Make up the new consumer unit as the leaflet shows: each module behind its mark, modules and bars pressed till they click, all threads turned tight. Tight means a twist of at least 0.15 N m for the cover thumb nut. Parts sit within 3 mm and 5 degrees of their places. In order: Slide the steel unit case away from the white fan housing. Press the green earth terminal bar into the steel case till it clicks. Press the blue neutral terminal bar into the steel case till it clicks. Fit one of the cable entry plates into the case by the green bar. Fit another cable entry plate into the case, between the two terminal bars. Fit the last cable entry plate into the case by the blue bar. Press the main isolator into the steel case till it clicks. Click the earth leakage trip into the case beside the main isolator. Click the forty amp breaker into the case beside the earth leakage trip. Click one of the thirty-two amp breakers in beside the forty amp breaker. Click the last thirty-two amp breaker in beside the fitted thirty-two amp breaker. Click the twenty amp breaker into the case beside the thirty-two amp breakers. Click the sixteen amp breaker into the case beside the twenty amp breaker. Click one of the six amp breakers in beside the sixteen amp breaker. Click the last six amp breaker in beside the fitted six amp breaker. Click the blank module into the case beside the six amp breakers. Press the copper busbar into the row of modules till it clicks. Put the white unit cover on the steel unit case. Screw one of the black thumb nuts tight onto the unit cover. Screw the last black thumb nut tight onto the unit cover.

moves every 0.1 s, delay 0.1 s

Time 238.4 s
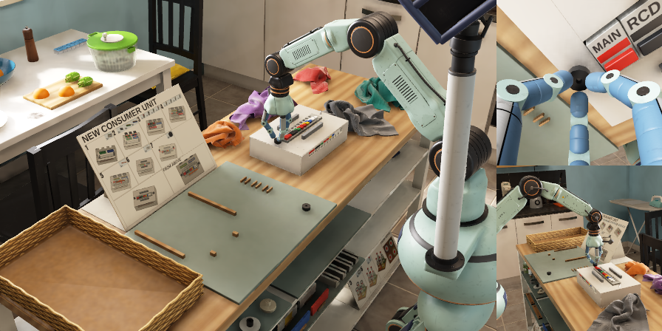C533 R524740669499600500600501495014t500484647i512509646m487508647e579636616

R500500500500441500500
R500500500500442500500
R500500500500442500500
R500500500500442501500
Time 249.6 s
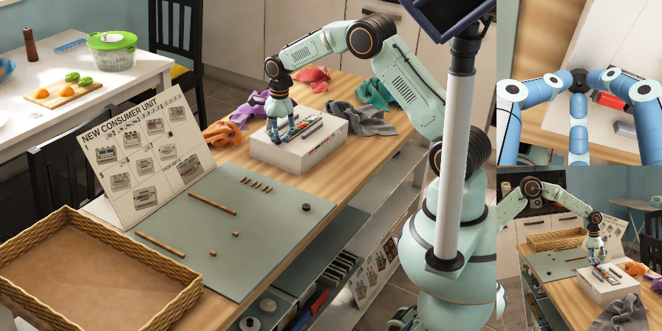C533 R524741669500600500578500562016t500484647i514508647m486508647e579636616

R501502500500559500500m501499500
R500502500500560500500
R500502500499555500500t500501500
R500502499499535499500
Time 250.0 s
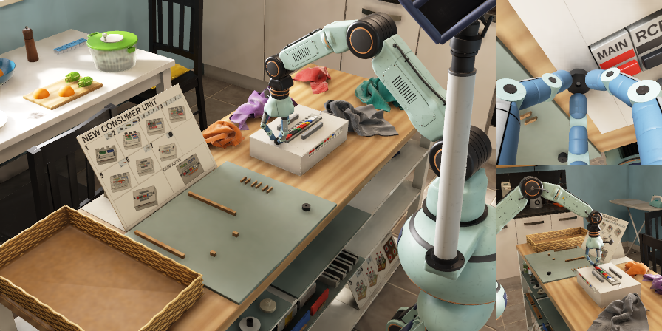C533 R524741669500600500598501478016t500484646i514508647m485507647e579636616

R500502499500513499500
Ri498502500m502500499
hold
R500501500m502500499
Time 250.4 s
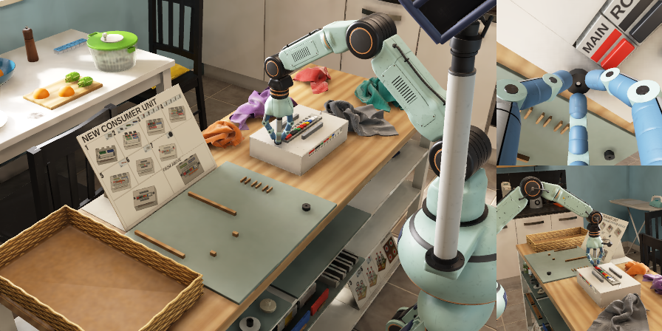C533 R524741669500600500586500449016t500484646i514508647m485507647e578637616

R500498500
R500495500500496500500
R500496500500475500500m501500500
R500498500500453500500i501499500m500501500
R500500500500444500500i502499500
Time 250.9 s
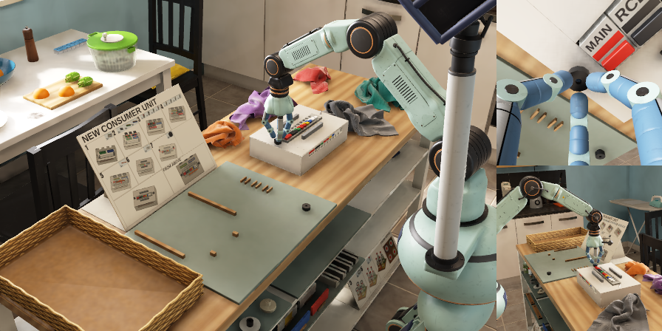C533 R524740669500600500596500473014t500484646i512509647m487508646e579636616

R500500500500442500500i502499500m499500500
R500500500499442500500
R500500500499441500500
R500501500500441501500
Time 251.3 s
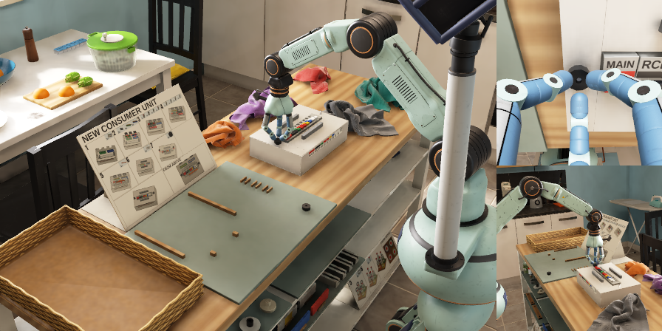C533 R524740669500600500581500558015t500484646i514508647m486508646e579636616

R500500500500442501500
R500500500500441500500
R500500500500442500500
R500500500500442500500
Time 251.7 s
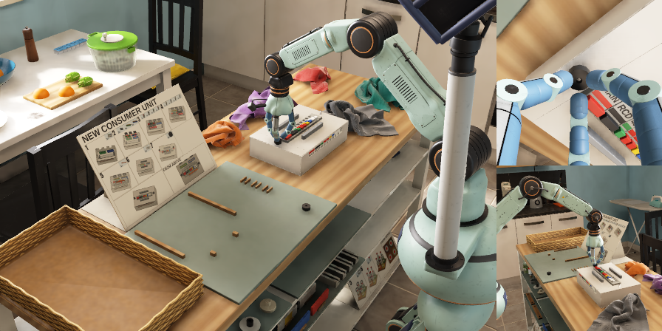C533 R524740669500600500506500600016t500484646i514508647m486508646e579636616

R500500500500441500500
R500500500500441500500
R500500500500441500500
R500500500500442500500
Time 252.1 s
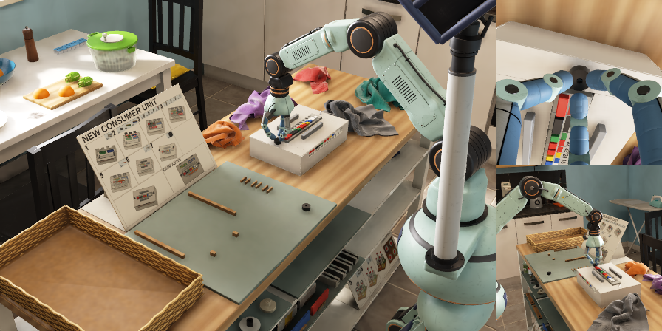C533 R524740669500600500425500566016t500484646i514508647m486508646e579636616

R500500500500442500500
R500500500500441500500
R500500500500442500500
R500500500500442500500
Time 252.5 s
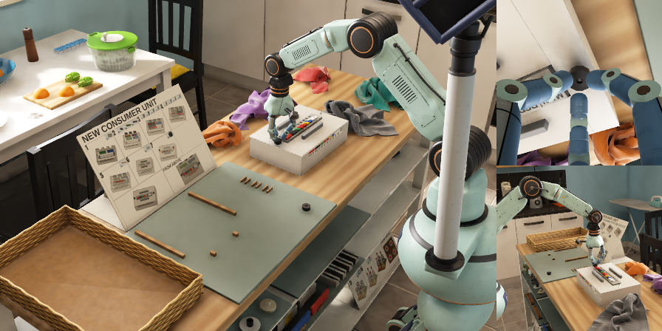C533 R524740669500600500401500483016t500484646i514508647m486508646e579636616

R500500500500441500500
R500501500500442500500
R500501500500442500500
R500500500500442500500
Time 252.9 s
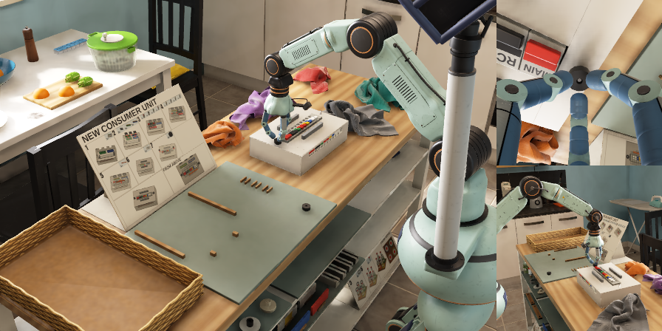C533 R524740669500600500442500418016t500484646i514508647m486508646e579636616

R500500500500441500500
R500500500500442500500
R500501500500445501500
R500504500500466501500
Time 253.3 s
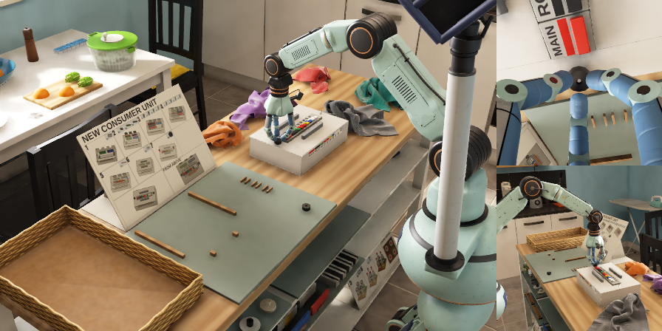C533 R524740669500600500537499407016t500484646i514508647m486508646e579636616

R501507500500492500500
R500505500500523500500
R500503500500548500500
R500503500500557500500m499500501
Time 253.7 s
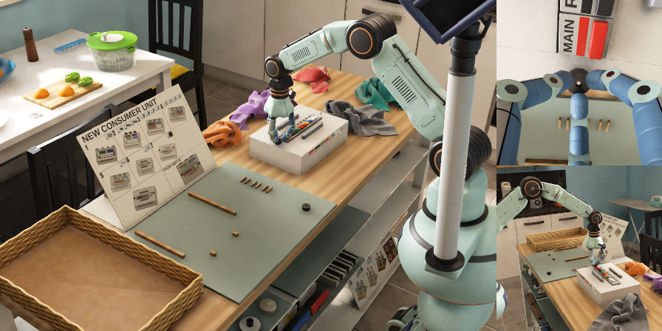C533 R524741669500600500532500405015t500484646i514508647m487508646e579637616

R500503500500560499500t500499501
R500503500500560499500m499500502
R500503500500560499500m498500502
R501503500500560500500
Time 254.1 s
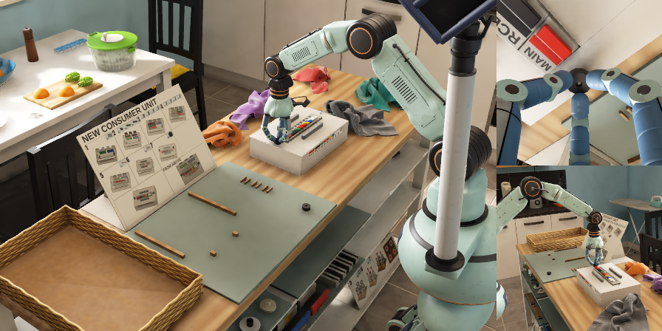C533 R524741669500600500446500416015t500484647i514508647m488508646e579636616

R501504500500559500500
R501504500499560499500m497499502
R501503500499559499500
R501504500500559500500
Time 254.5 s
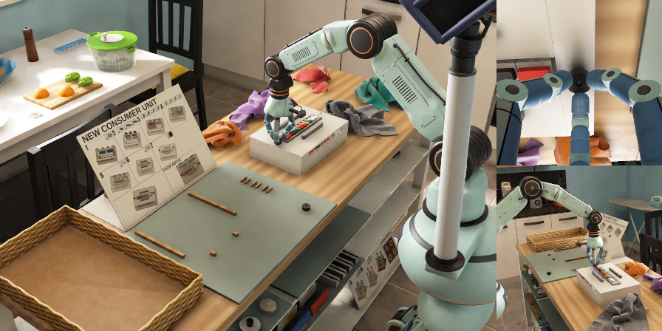C533 R524741669500600500401500489016t500484647i514508647m487509646e579636616

R501504500500559500500m496499502
R501504500499560500500
R501504500499560499500
R501504500499559499500t500500499m495499502
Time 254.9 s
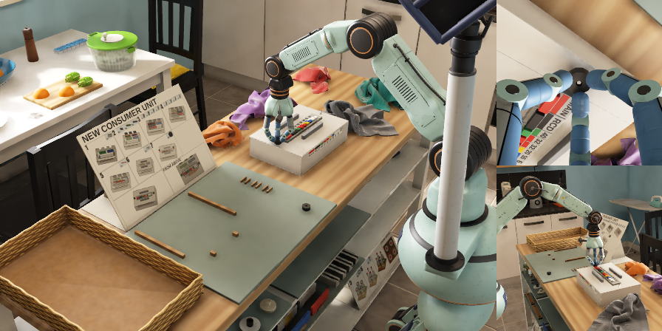C533 R524741669499600501429499571015t500484647i514508647m488508647e579636616

R500503500500560500500m496499501
R500503500500560500500m498499500
R500502500500561500500i499501500m500499499
R501502501500561500500
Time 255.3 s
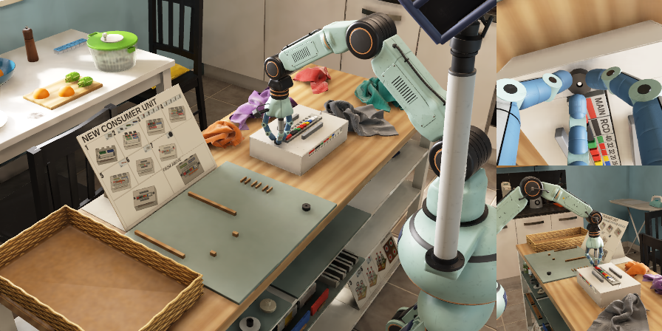C533 R524741669500600500499500600018t500484646i515507646m483508648e578637616

R501502500500559500500m502499498
R501502500500560500500i498502501
R501502500499559500500t500501501m502500499
R501502500499559500500i498503501m503500499
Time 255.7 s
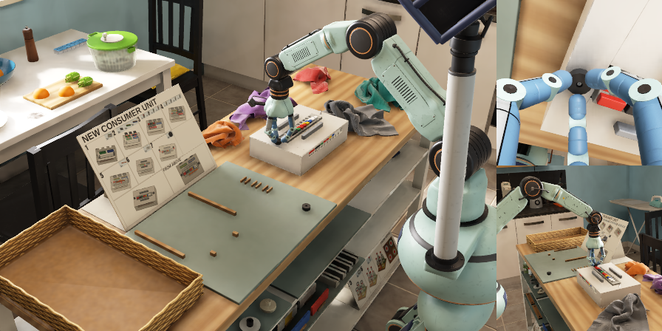C533 R524741669500600500585500553017t500483646i514507646m484507647e579637616

R500503500500560499500
R500503500500560499500m502501500
R501503499500556500500
R501503499500535500500m502500500
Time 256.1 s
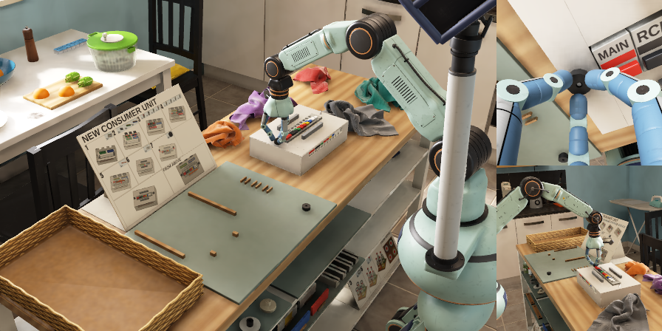C533 R524741669500600500595500468016t500484647i514507647m485508647e579636616

Rt500501499i499503500
hold
Rm502500499
R501502500499501500500i499504501
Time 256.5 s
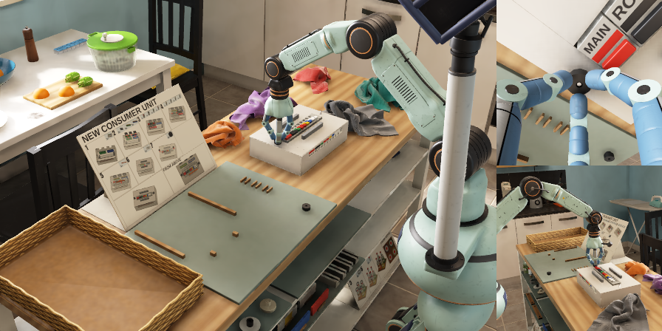C533 R524742669500600500587501450016t500484647i514507646m485508647e579636616

R500498500m503500500
R500495500500497500500
R500495500500476500500i499501500m502500500
R500498500500453500500t500499500i500498499m499500500
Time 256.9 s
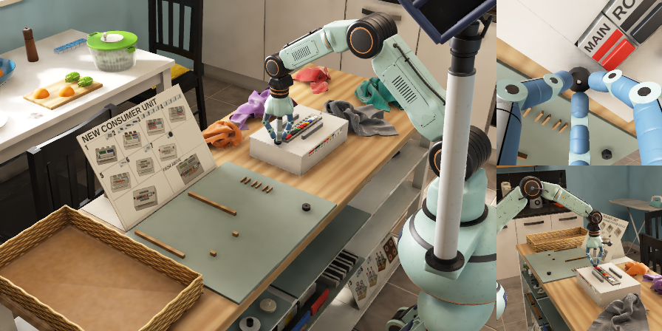C533 R524740669500600500593500464015t500485646i513511647m488508647e579636616

R500500501500444500500i501497499
R500500500500442500500
R500500500500441500500
R500500500500441500500
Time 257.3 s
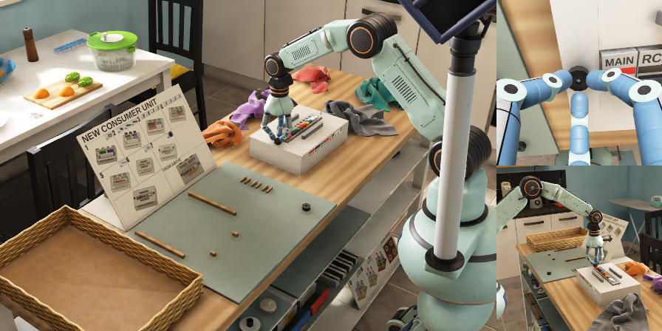C533 R524740669500600500587500548016t500484646i514508646m487508647e579636616

R500501500500441500500
R500501500500441500500
R500500500500442500500
R500500500500441500500
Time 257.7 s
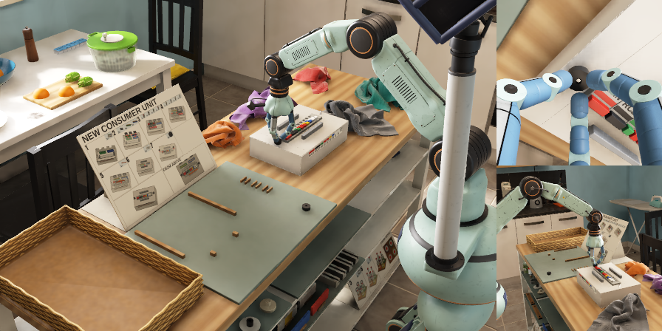C533 R524740669500600500516500599016t500484646i514508646m487508647e579636616

R500500500500442500500
R500500500500441500500
R500500500500442500500
R500501500499446500500
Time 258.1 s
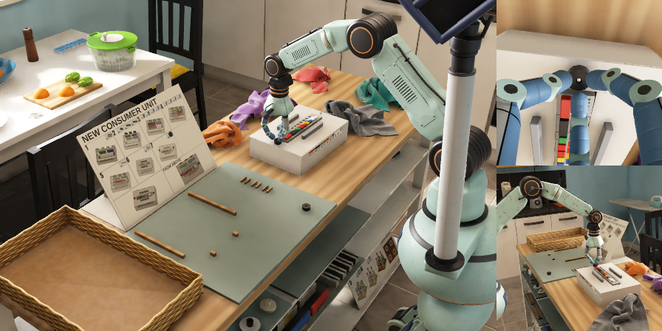C533 R524740669500600500434500575016t500484646i514508646m487508647e579636616

R500504500499466500500
R500507500500492500500
R500506500500523500500
R500503500500547500500
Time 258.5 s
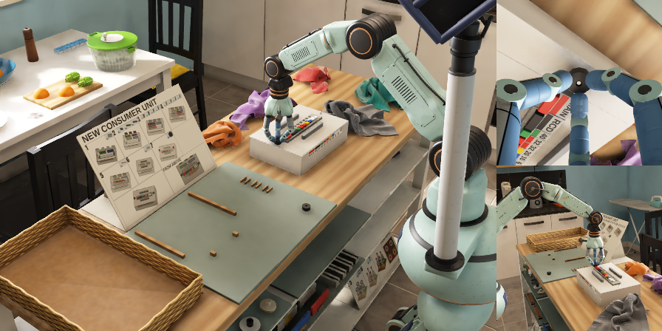C533 R524741669500600500423500564016t500484646i514507646m487508647e578637616

R500503500500557499500i500501501
R500503500500560499500t500501500m499499500
R500503500500561500500i500502502
R501503500500561500500
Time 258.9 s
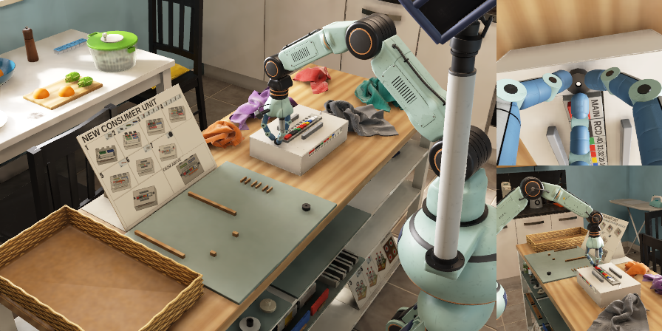C533 R524741669500600500501500600016t500484646i514507646m486509647e578637616

R501503500500559500500
R500503500500560499500i500503502
R500503500499560499500
R501503500500559500500
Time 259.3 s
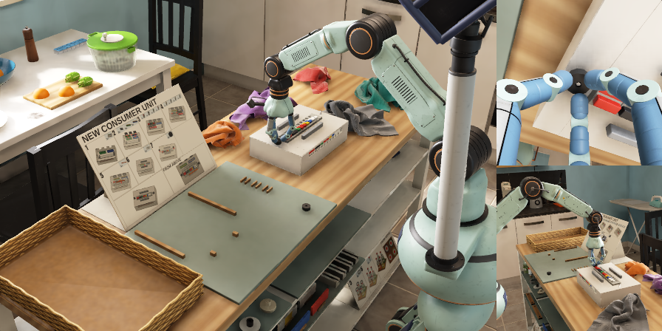C533 R524741669500600500578500562015t500484646i513507646m486509647e578637616

R501504500500559500500i501504501
R500503499500559500500m500498500
R499503500500560500500i501501500
R499502500500556500500t500494501i506503500m494500501
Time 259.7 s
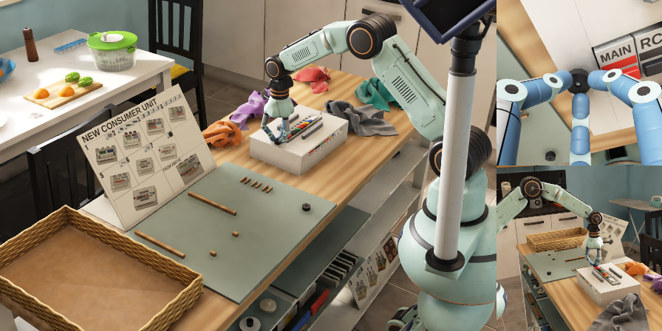C533 R524742669500600500599500489017t500484646i514510648m487510646e579637616

R499498500500536500500t500491500i508504499m491500500
R499495501500509500500t500491500i505502499m490500500
R500495501500480500500t500496500i502500500m496502500
R501498500500458500500t500501500i500499500m500502500
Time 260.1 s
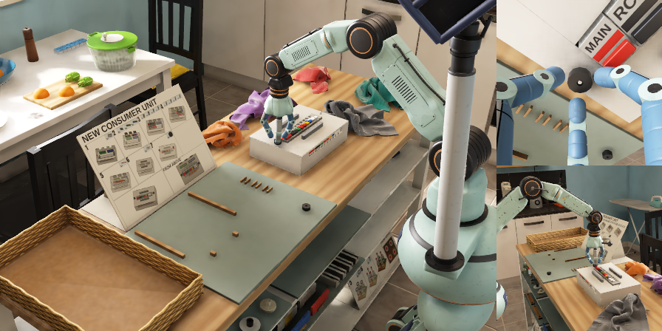C533 R524740669500600500593500462033t500475647i520513647m478510646e579636616

R500499500500450500500t500502500
R500500500500449500500
R500500500500447500500
R500500500500448500500
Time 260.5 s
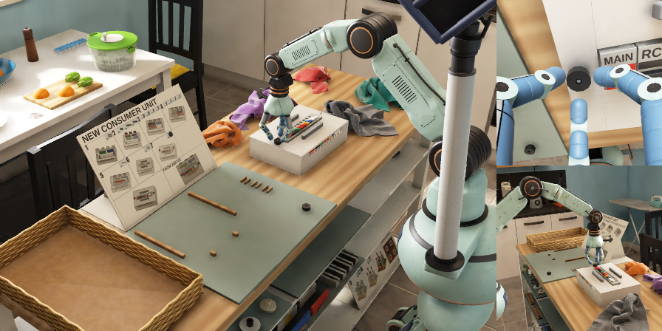C533 R524740669500600500596500529031t500477647i520512647m479512646e579636616

R500500500500448500500
R500501500500452500500
R500504500500469500500
R500508500
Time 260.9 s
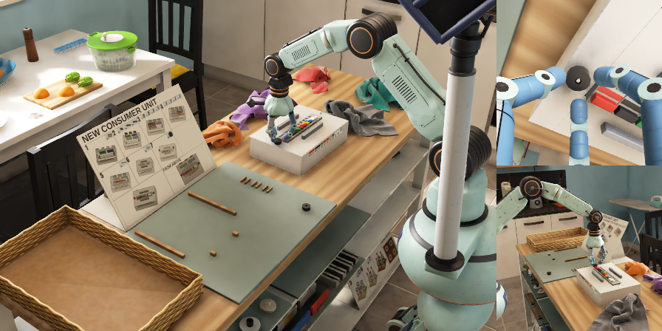C533 R524740669500600500552500586031t500477647i520512647m480512646e579636616

R500508500
R500506500t500505500i495497500m504498500
hold
Rt500505500i495497500m504498500
